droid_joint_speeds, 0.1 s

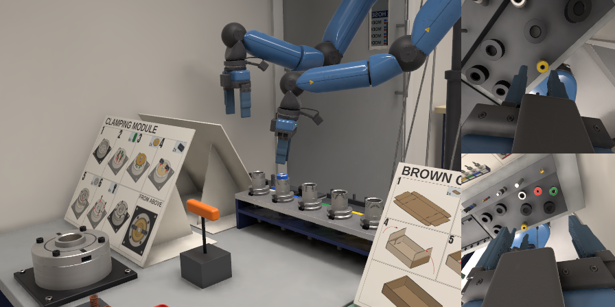R joints 3 28 83 0 -111 -3, 591 -246 240, 0 0 -100, 0 -100 0, 94. L joints -43 29 54 0 -74 1, 490 -164 97, 13 -11 -99, -67 -74 0, 35. Torso joints 784. Base. Camera 1239 1097 427, -41 -89 -21, -90 43 -5

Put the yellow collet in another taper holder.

[0.00, 0.00, 0.00, 0.00, 0.00, 0.00, 0.00, -0.05, -0.01, 0.01, -0.01, 0.00, 0.05, 0.63, 0.000, 0.000, 0.000, 0.00]
